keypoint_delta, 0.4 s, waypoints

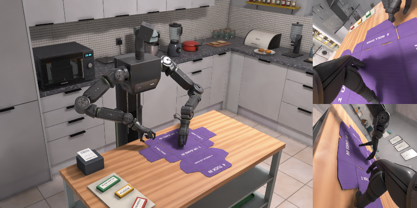R -36 1074 1734, 24 94 -25, 97 -25 -1, 35, tips 13 7 96, 13 71 94, 5 37 63, -8 34 56, -18 33 50. L 174 1089 1756, 1 100 3, 27 -3 96, 81, tips 12 11 103, 18 -89 104, 3 -90 105, -10 -90 102, -23 -86 87. Base. Camera 1107, 1 42 91, 100 -1 0

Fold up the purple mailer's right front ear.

R502507500506499500495502501t499504496i500497499m501500500r499500500l500500500 L500514501499500499499500499t500500500i500500500m500500500r500500500l500498499 B500500500
